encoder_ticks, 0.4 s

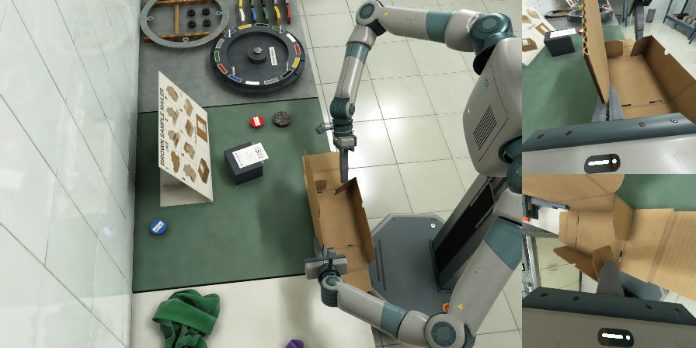R joints 61 44 -104 109 85 -33 47, 441 -68 889, -9 63 -77, 11 -76 -64, 0. L joints 37 49 -70 85 127 -43 -88, 543 173 881, 8 -85 -52, -99 -14 7, 3. Torso joints 891. Base. Camera 716 864 2399, 1 -53 -85, -100 -2 0
2738,2551,870,3287,3016,1673,2578,0,2466,2611,1256,3011,3491,1556,1047,3,891,0,0,2048

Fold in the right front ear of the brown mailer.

2698,2512,872,3326,2853,1675,2738,0,2465,2610,1255,3013,3486,1563,1048,0,891,0,0,2048
